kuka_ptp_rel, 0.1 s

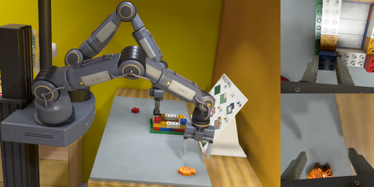R joints 1 67 8 54 -31 63 -66, 641 -173 61, 0 0 -100, 99 -12 0, 81. L joints -16 43 -22 103 -9 36 10, 469 206 81, 0 0 -100, 6 -100 0, 31. Torso joints 549. Base. Camera 475 -1299 666, -6 95 -32, 99 9 7

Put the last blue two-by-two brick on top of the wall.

R: PTP_REL {A1 0.00, A2 0.06, A3 0.00, A4 -0.10, A5 0.01, A6 0.05, A7 -0.03}
L: PTP_REL {A1 0.19, A2 0.40, A3 0.07, A4 -0.07, A5 0.04, A6 -0.33, A7 -0.04}
L: GRIP(17.6)
